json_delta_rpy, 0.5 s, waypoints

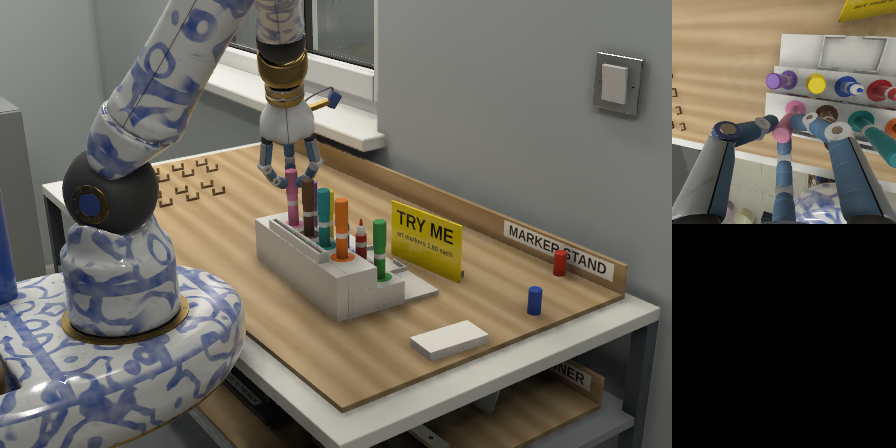R 425 181 168, 18 25 -95, -47 -83 -31, 16, tips 0 -16 146, 14 8 146, -13 8 146. Base. Camera -271 -960 612, 53 77 -37, 82 -57 -2

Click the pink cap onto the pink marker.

{"arm": {"position": {"x": -1.5, "y": -1.9, "z": 6.8}, "grip": 0.20, "thumb": {"thumb_x": 0.0, "thumb_y": -7.9, "thumb_z": 0.3}, "index": {"index_x": 6.8, "index_y": 3.6, "index_z": 0.3}, "middle": {"middle_x": -7.5, "middle_y": 4.8, "middle_z": 0.2}}, "base": {"forward": 0.0, "left": 0.1, "turn_left": 0.0}}
